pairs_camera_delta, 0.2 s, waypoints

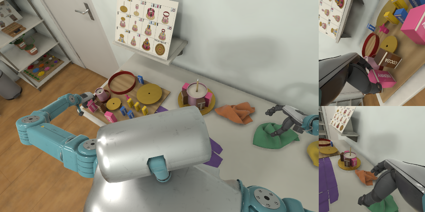R 452 70 730, -31 47 83, 15 -83 53, 81, tips 15 -2 124, 21 95 126, 4 95 125. L -444 -18 1160, -17 38 91, -55 73 -41, 28, tips 15 -16 125, 15 -76 126, 6 -44 74. Base. Camera 990, -12 -55 -83

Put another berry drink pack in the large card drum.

R: position x=+0 y=+0 z=+1 rotation rx=-0.1 ry=+0.2 rz=+0.8 grip=+1 thumb thumb_x=-1 thumb_y=+0 thumb_z=+0 index index_x=+0 index_y=+1 index_z=-1 middle middle_x=+0 middle_y=+0 middle_z=+0 | L: position x=+0 y=+0 z=+0 rotation rx=+0.1 ry=+0.3 rz=+0.4 grip=-17 thumb thumb_x=+1 thumb_y=-20 thumb_z=-4 index index_x=+2 index_y=+20 index_z=-4 middle middle_x=+0 middle_y=+0 middle_z=-4 | base forward=+0 left=+0 turn_left=+0.0
